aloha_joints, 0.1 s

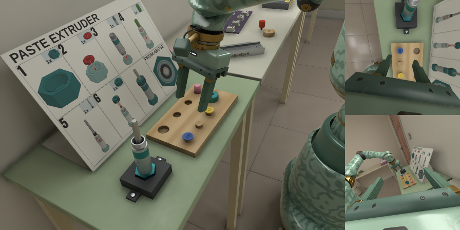R joints 36 28 0 142 -118 81 -19, 400 -96 328, 36 93 -7, 92 -37 -16, 110. L joints -34 119 32 114 -116 81 86, 475 402 125, 19 20 -96, 89 -45 8, 56. Torso joints 293. Base. Camera 316 859 478, 32 -71 -63, -94 -34 -9
[-0.591, 2.074, 0.551, 1.983, -2.026, 1.409, 1.503, 0.51, 0.625, 0.491, -0.007, 2.477, -2.068, 1.405, -0.338, 1.00, 0.293, 0.000, 0.000, 0.000]

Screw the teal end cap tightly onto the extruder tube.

[-0.699, 2.148, 0.636, 2.013, -1.962, 1.390, 1.748, 0.51, 0.625, 0.491, -0.007, 2.476, -2.067, 1.405, -0.339, 1.00, 0.293, 0.000, 0.000, 0.000]
